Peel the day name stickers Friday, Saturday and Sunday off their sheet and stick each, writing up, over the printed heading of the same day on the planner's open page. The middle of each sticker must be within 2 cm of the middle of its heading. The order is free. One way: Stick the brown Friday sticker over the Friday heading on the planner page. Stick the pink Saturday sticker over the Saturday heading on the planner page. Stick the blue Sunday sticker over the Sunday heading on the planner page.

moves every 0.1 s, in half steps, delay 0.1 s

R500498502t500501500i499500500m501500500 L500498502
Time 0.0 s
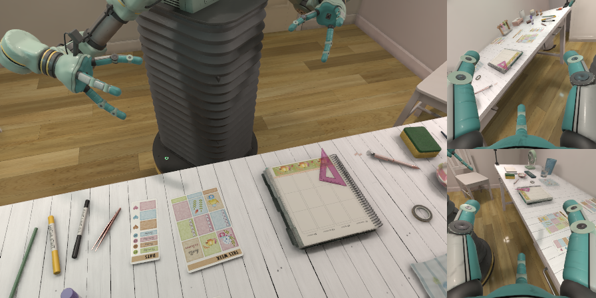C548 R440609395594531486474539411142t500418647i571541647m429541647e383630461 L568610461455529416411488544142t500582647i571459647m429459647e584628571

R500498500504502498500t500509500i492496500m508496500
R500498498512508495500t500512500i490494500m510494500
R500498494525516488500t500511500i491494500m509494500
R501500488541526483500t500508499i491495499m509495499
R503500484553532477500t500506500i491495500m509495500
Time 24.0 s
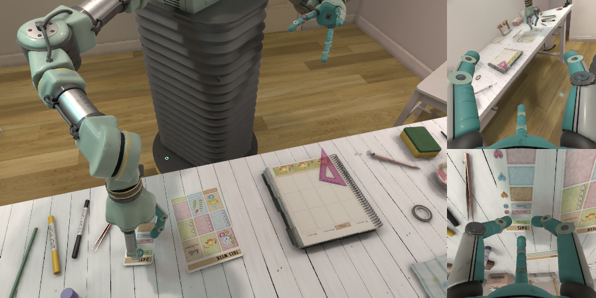C548 R456650321501599486589493456039t500473647i524514646m476514647e414577385 L568610461455529416411488544142t500582647i571459647m429459647e584628571

R500498502
R502512502
R502524504500502500500
R502528504
R502522504
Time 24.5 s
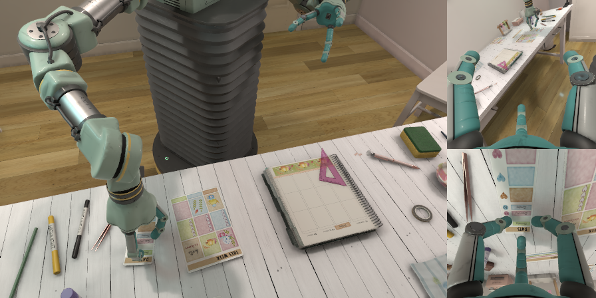C548 R456652321501599486589493456039t500473647i524514646m476514647e414578384 L568610461455529416411488544142t500582647i571459647m429459647e584628571

R500516502
R500516502
R498518502
R500526502
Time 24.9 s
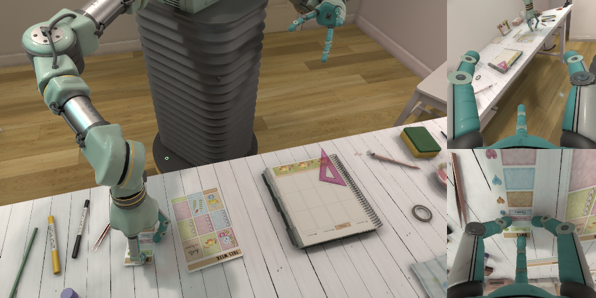C548 R456655321501599486589493455039t500473646i524514646m476514647e415579384 L568610461455529416411488544142t500582647i571459647m429459647e584628571

R500528502t500499501
R500526502t500498501i500499501
Ri501499501m501499500
Rt500502500i497497499m506497498
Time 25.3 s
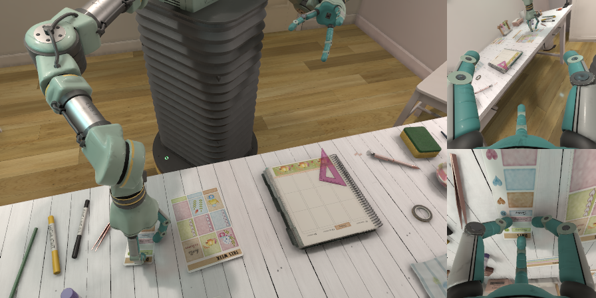C548 R456656321501599486589493455038t500474645i524515645m476514647e416580384 L568609462455528416411488544142t500582647i571459647m429459647e584628571

R500526502t500505499i493495498m510494496
Rt500507498i491494497m511494495
Rt500502500i495496499m503498499
Rt500502500i495495499m501500500
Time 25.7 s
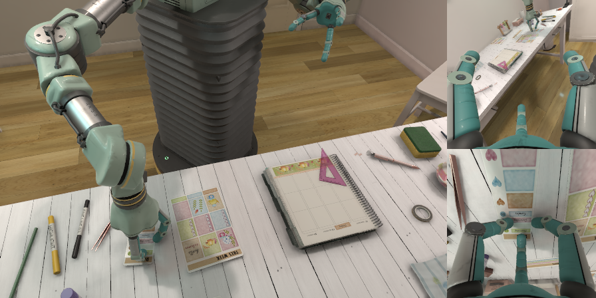C548 R456656321501599486589493455030t500476644i523515644m484509643e416580384 L568610462455529416411488544142t500582647i571459647m429459647e584628571

Rt500501501i495495500m500500501
Ri494495499m502499499
Rt500502501i493494499m503498499
Rt500503500i492494498m503498498
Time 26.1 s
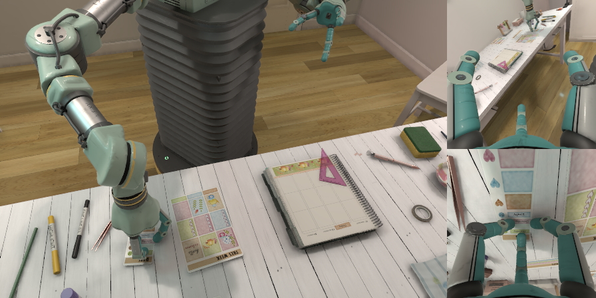C548 R457656321501599487589493455026t500479643i521513644m486508643e416580384 L568610462455528416411488544142t500582647i571459647m429459647e584628571

Ri491493497m503498498
Rt500504499i490493497m503498498
R496520498i491493497
Rt500502500i493494498m499500501
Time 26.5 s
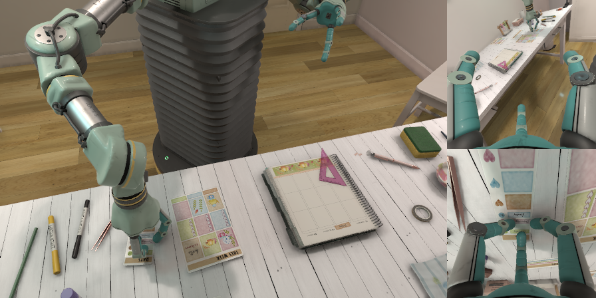C548 R457656322501599487589493455022t500479643i520514644m489506641e416580384 L568610462455528416411488544142t500582647i571459647m429459647e584628571

R496516498m498501501
R494514498t500501501i494495499m497502502
R496512498i495495499
R496508498t500500501
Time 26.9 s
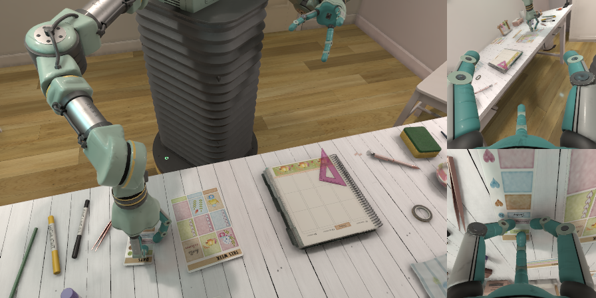C548 R457656322501599487589493455023t500480643i520514644m488507642e416580384 L568610462455529416411488544142t500582647i571459647m429459647e584628571

R496506498
R496504498
R494500498m499501500
R494498498i496496499
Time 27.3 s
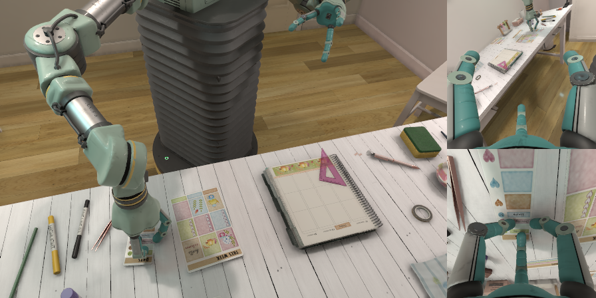C548 R457656321501599487589493455024t500479644i520513644m487507643e416580384 L568610461455529416411488544142t500582647i571459647m429459647e584628571

hold
R496498500
hold
hold
R498496502t500499500i497497499m499500501
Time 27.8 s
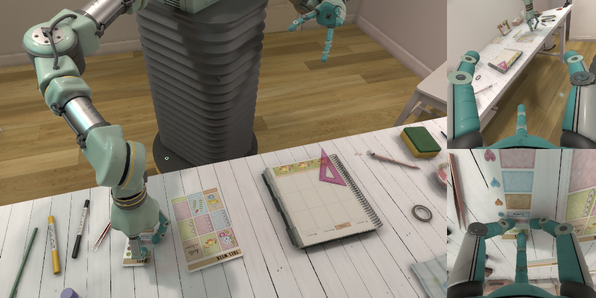C548 R456656321501599486589493455024t500479644i519513645m486508643e415580384 L568610461455529416411488544142t500582647i571459647m429459647e584628571

R498494502i498497499m498501501
R498492502
R498488502t500498501i502500500m496502501
R498486502t500497501i503501501m496503502
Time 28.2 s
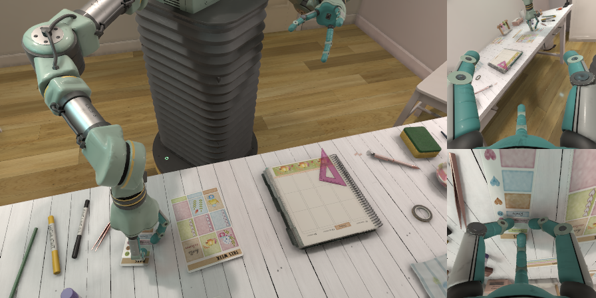C548 R456656321501599486589493455025t500477645i518511644m485509644e415579384 L568610461455529416411488544142t500582647i571459647m429459647e584628571

R500484502
R500486502t500501501i500500501m500500501
Rt500502500
Rt500503500i498499500
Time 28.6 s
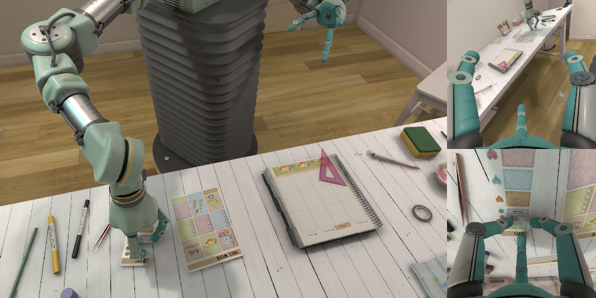C548 R456654321501599486589493455030t500476646i521512645m482511645e415579384 L568610461455529416411488544142t500582647i571459647m429459647e584628571

Rt500503499i497498499m503498499
Rt500503499i496498499m504498499
Rt500498501i502501501m496502501
Ri503502502
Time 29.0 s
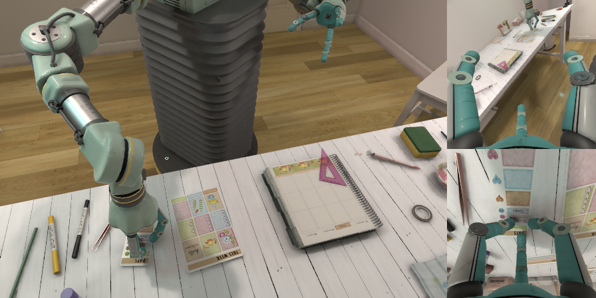C548 R456654321501599486589493455023t500479645i517510645m485509645e415579384 L568610461455529416411488544142t500582647i571459647m429459647e584628571

Ri505502503m495503502
hold
hold
hold
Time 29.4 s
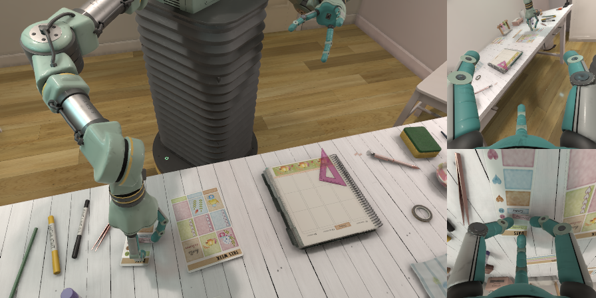C548 R456654321501599486589493455033t500476646i522512648m479512647e415579384 L568610461455529416411488544142t500582647i571459647m429459647e584628571

R498498504
Ri499500499
hold
R500496504
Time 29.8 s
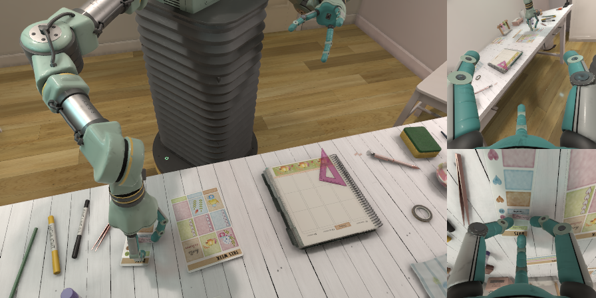C548 R456654321501599486589493455033t500476646i522512647m479512647e414579384 L568610461455529416411488544142t500582647i571459647m429459647e584628571

Ri499500499
hold
hold
hold
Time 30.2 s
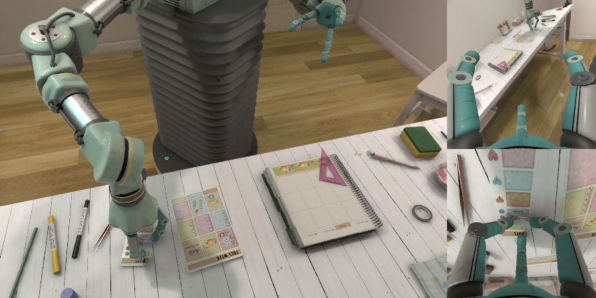C548 R456654321501599486589493455032t500476646i521512646m479512647e414579384 L568610461455529416411488544142t500582647i571459647m429459647e584628571

hold
R502496502
hold
Ri500500501
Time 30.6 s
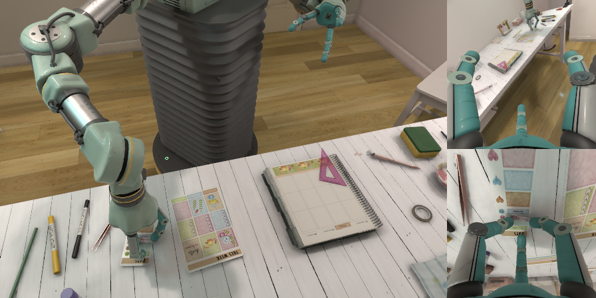C548 R456654321501599486589493455032t500476646i521512646m479512647e414579384 L568610461455529416411488544142t500582647i571459647m429459647e584628571

hold
hold
hold
hold
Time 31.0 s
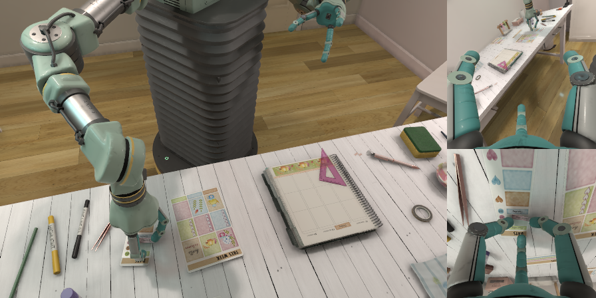C548 R456654321501599486589493455032t500476646i521512647m479512647e415579384 L568610461455529416411488544142t500582647i571459647m429459647e584628571

Ri500499500
hold
hold
hold
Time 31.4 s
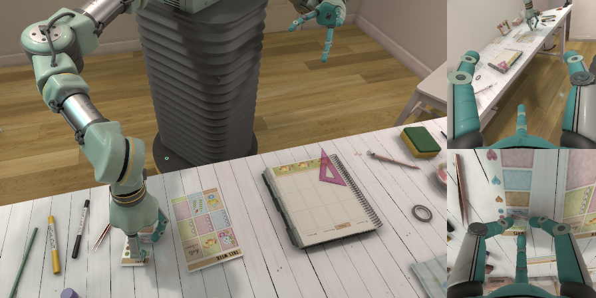C548 R456654321501599486589493455032t500476646i521512647m479512647e415579384 L568610461455529416411488544142t500582647i571459647m429459647e584628571

Ri500500499
hold
hold
hold
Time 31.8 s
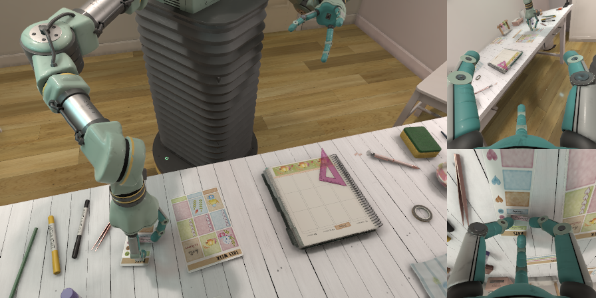C548 R456654321501599486589493455032t500476646i520511646m479512647e415579384 L568610461455529416411488544142t500582647i571459647m429459647e584628571

Ri500501500
hold
hold
hold
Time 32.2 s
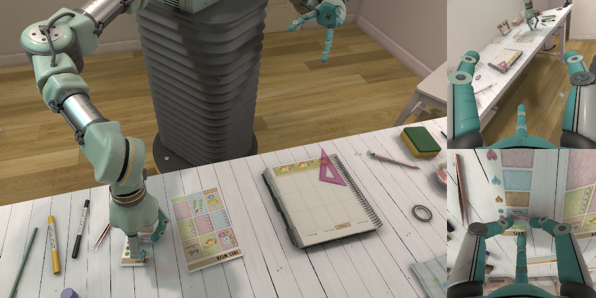C548 R456654321501599486589493455032t500476646i520512646m479512647e415579384 L568610461455529416411488544142t500582647i571459647m429459647e584628571

Ri501500501
hold
hold
hold
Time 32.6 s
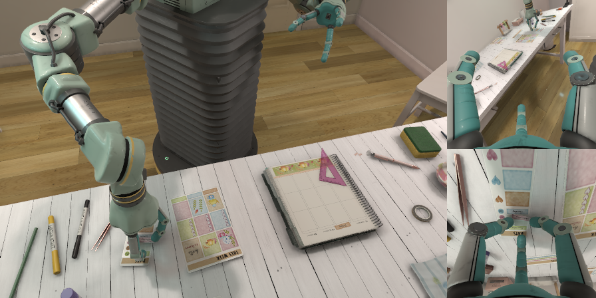C548 R456654321501599486589493455032t500476646i521512647m479512647e415579384 L568610461455529416411488544142t500582647i571459647m429459647e584628571

hold
hold
hold
Ri499500500
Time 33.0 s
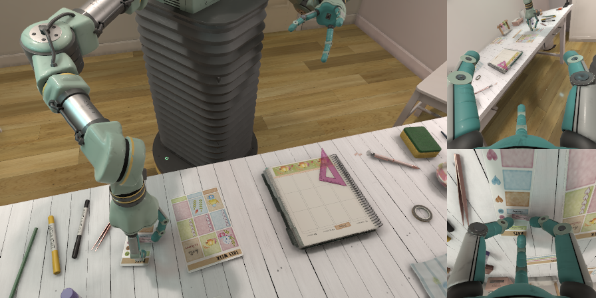C548 R456654321501599486589493455032t500476646i521512647m479512647e415579384 L568610461455529416411488544142t500582647i571459647m429459647e584628571

hold
hold
Ri499500499
hold
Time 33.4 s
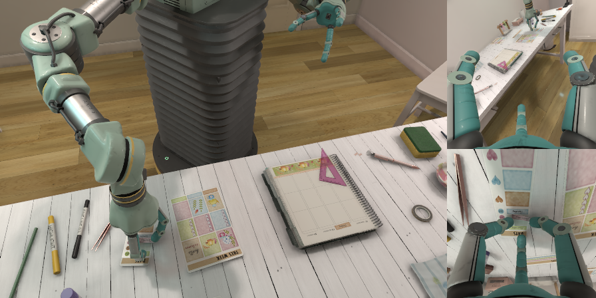C548 R456654321501599486589493455032t500476646i521512647m479512647e415579384 L568610461455529416411488544142t500582647i571459647m429459647e584628571

hold
hold
Ri501500500
hold
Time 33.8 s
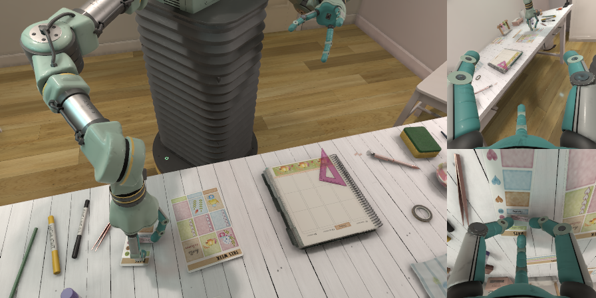C548 R456654321501599486589493455031t500476646i520512646m479512647e415579384 L568610461455529416411488544142t500582647i571459647m429459647e584628571

hold
hold
hold
Ri501500501
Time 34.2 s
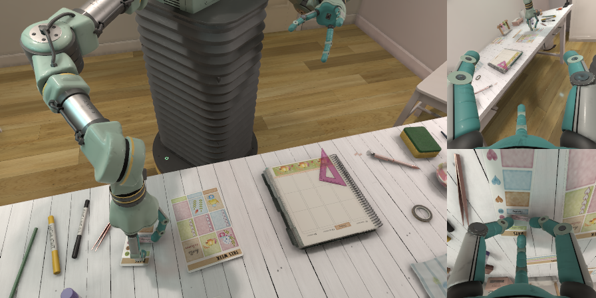C548 R456654321501599486589493455032t500476646i521512646m479512647e415579384 L568610461455529416411488544142t500582647i571459647m429459647e584628571

hold
hold
hold
Ri499500500
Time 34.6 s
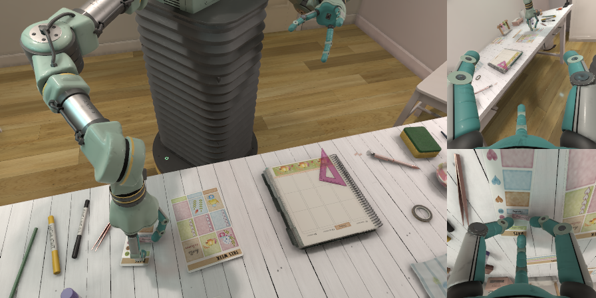C548 R456654321501599486589493455033t500476646i522512647m479512647e415579384 L568610461455529416411488544142t500582647i571459647m429459647e584628571

hold
hold
hold
R500494504i499499499
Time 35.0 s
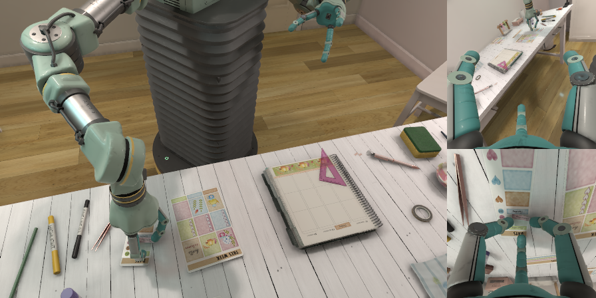C548 R456654321501599486589493455032t500476646i521512647m479512647e415579384 L568610461455529416411488544142t500582647i571459647m429459647e584628571

R500490504
R498484504
R498480502
R500478502i501500500
